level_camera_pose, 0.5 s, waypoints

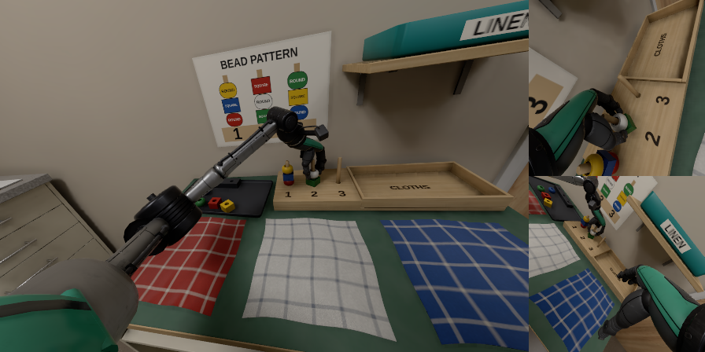R 365 116 150, 4 100 8, -20 -7 98, 96, tips 15 -12 123, 21 106 124, 4 106 125, -13 107 122, -28 104 102. L 117 298 498, -1 100 0, -76 -1 -65, 30, tips 15 -24 124, 24 -69 125, 6 -69 125, -10 -42 56, -22 -42 51. Base. Head 32 17. Camera 381, -7 50 86, 99 14 0
R591529287504600508480493598096t500500500i500500500m500500500r500500500l500500500 L529574374499600500424499435030t500500500i500500500m500500500r500500500l500500500 B500500500 E500500

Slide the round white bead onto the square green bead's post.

L529574374500600500424499435036t500503500i500497500m500496500r501500500
